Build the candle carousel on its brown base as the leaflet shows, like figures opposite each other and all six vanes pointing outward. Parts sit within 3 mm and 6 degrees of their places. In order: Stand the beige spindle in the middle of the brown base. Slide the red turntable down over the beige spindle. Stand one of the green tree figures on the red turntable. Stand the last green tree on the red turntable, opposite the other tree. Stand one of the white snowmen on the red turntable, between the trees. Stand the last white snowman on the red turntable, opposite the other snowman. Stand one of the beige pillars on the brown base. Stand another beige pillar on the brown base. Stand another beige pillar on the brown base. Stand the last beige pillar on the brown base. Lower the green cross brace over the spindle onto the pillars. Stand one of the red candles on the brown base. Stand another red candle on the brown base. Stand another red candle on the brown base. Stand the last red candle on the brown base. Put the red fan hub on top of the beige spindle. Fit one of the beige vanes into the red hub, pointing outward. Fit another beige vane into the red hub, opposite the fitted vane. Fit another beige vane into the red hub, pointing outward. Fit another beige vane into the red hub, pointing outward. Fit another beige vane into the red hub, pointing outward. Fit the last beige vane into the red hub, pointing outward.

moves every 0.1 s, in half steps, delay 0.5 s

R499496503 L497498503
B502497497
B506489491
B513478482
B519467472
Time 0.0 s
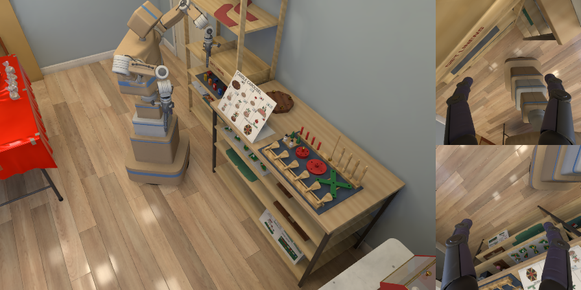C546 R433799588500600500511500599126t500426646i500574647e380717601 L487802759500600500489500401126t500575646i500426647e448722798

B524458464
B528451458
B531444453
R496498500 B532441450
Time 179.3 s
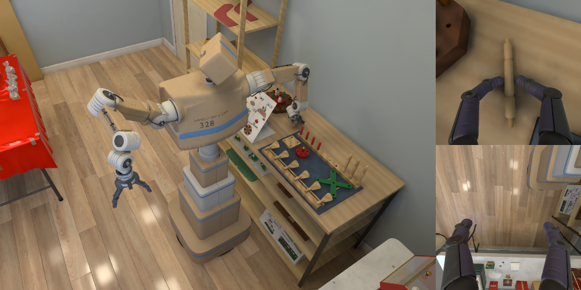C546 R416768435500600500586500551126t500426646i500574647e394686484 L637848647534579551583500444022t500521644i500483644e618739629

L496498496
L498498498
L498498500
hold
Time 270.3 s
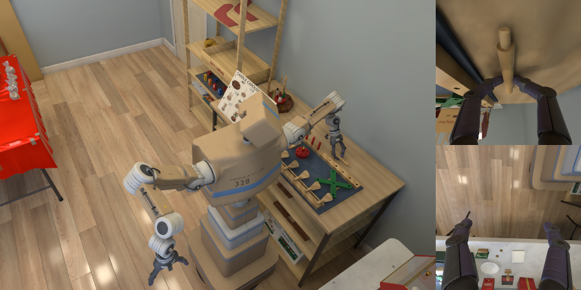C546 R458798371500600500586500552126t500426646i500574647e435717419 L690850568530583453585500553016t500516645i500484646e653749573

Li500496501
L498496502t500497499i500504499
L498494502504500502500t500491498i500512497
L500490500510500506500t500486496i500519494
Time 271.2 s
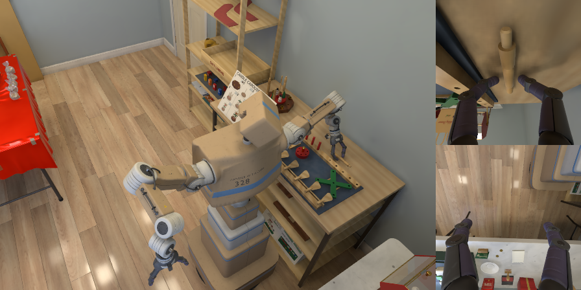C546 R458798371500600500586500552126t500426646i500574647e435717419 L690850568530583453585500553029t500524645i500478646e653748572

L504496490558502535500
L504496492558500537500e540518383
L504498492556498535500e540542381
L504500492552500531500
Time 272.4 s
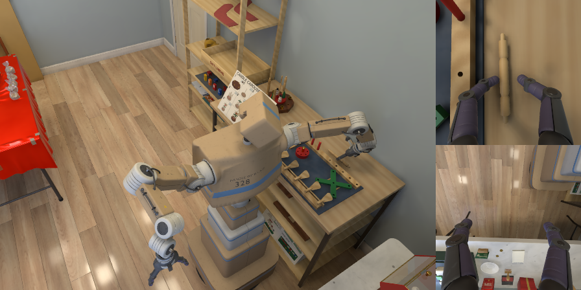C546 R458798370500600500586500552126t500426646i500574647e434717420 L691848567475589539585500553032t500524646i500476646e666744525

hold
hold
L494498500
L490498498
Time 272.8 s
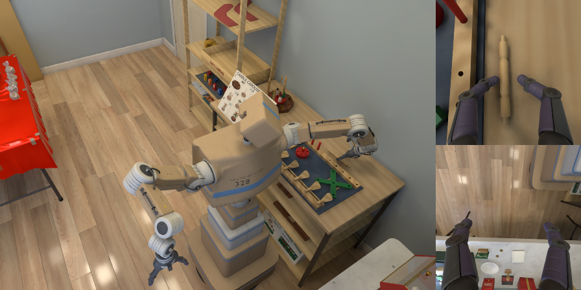C546 R458798371500600500586500552126t500426646i500574647e434717420 L691848566474587543585500553032t500524646i500476646e666746524

L490500496
L492504498
L494506498
L496504500
L498502500
L498502502
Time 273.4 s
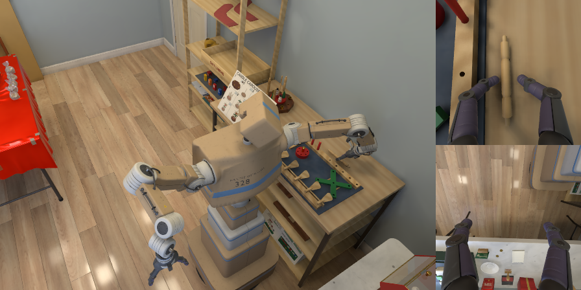C546 R458798371500600500586500552126t500426646i500574647e434717420 L690849566474586543585500553032t500524646i500476646e666746524

hold
hold
hold
Lt500495500i500504500
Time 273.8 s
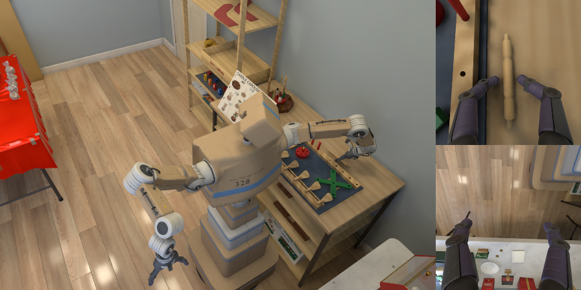C546 R458798371500600500586500552126t500426646i500574647e435717420 L689850566474586543585500553032t500524646i500476646e666746524

hold
L498502500t500495500i500504500
L498502500t500494500i500504500
Li500504500
Lt500494499i500504500
Lt500493499i500504500
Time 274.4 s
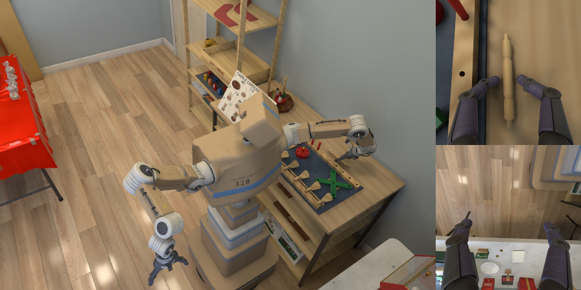C546 R458798371500600500586500552126t500426646i500574647e434717420 L689850566474586543585499553029t500523646i500477646e666746524

Li500504500
Lt500495500i500504500
Lt500497498i500505498
Lt500491496i500514495
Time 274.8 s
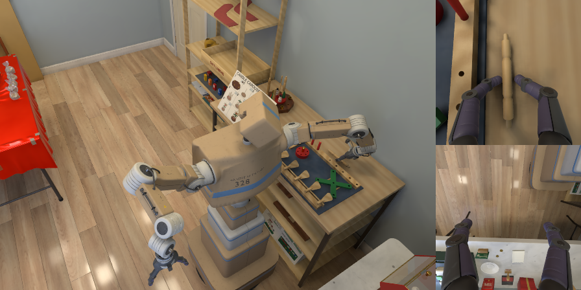C546 R458798371500600500586500552126t500426646i500574647e435717420 L690850566474586543585499553020t500519647i500482646e666746524

Lt500485493i500522490
Lt500484493i500522490
Lt500483493
hold
Lt500484493
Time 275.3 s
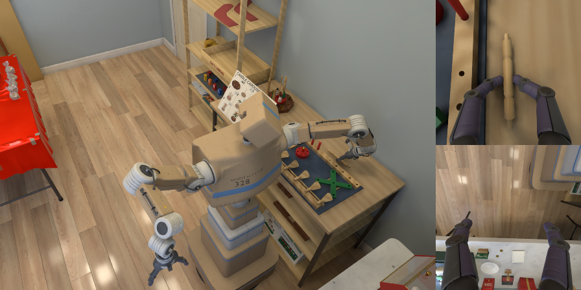C546 R458798371500600500586500552126t500426646i500574647e435717420 L689850566474586543585499553014t500516646i500485646e666746524

Li500522490
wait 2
L496498500
L496494500
L498488502
L498480502t500489496i500515494
L498472500t500493498i500509497
L498460500
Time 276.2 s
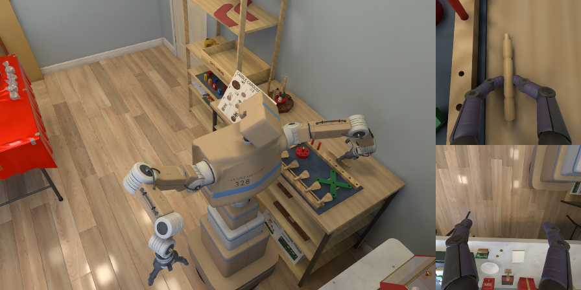C546 R458798371500600500586500552126t500426646i500574647e435717420 L689850566474586543585499553012t500515645i500486646e666747524

L498442500
L498422502i500510496
L498410502
L498408502t500491496i500512495
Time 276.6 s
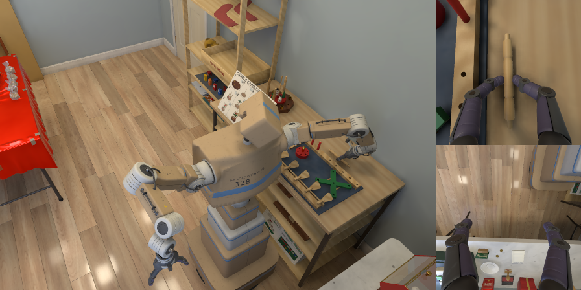C546 R458798371500600500586500552126t500426646i500574647e435717420 L689849566474587543585500553012t500515645i500486646e666745524

L498426500t500489496i500515494
L498450502t500487495i500517492
L498476502t500486494i500519491
L500490502t500492497i500513495
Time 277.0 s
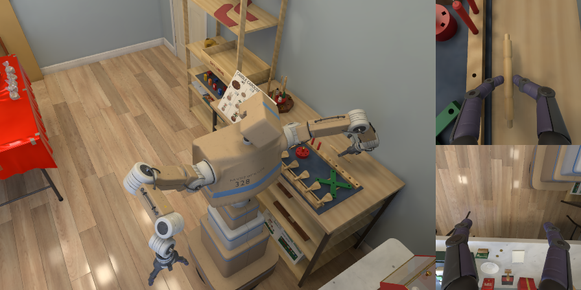C546 R458798371500600500586500552126t500426646i500574647e434717420 L689838566474587542585500553013t500515646i500486646e663736523

Lt500493497i500510496
hold
hold
hold
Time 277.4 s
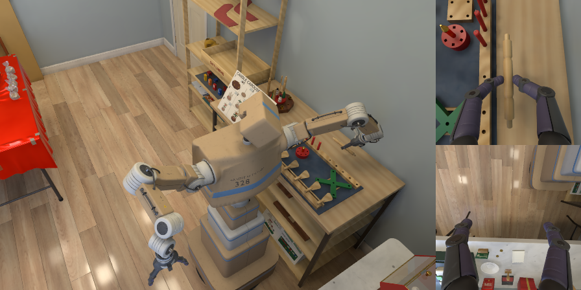C546 R458798371500600500586500552126t500426646i500574647e435717420 L689823565474587542585500553012t500514646i500486646e658727522

R498494502 L498494500
R498484502e502486498 L498484502e500486504
R498470502e502470498 L498468502e500470510
R498454502e502456498 L498454500e500456514
R498446502e506450500 L498446500e498452514
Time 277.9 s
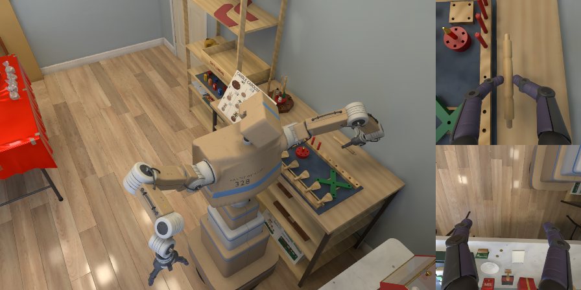C546 R458798371500600500586500552126t500426646i500574647e435717420 L689822566474587543585500553013t500515646i500485646e658727522

R498442500e506448500 L498442500e496450512
R498450500e504454498 L498448502e500456508
R498452502e504454498 L498450502e500456506
R498456502e502456498 L498454502e502460506
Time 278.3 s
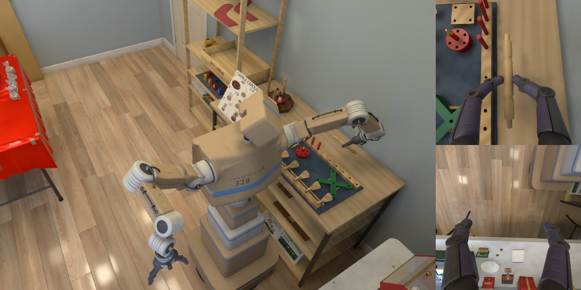C546 R458795371500600500586500552126t500426646i500574647e435714420 L689819566474587543585500553013t500515646i500485646e658724523

R498454502e502456498 L498454502e502460506
R498454500e502456498 L500454500e502460506
R498456502e502456498 L498456500e502460508
R498458502e502456498 L498456502e502460508
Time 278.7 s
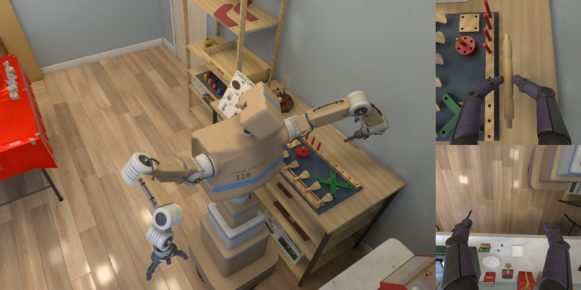C546 R458784371500600500586500552126t500426646i500574647e435704420 L689808566474587542585500553013t500515646i500485646e657713526

R498464502e500460496 L498462502e504464510
R498474502e500470494 L498474502e506476510
Le504492506
hold
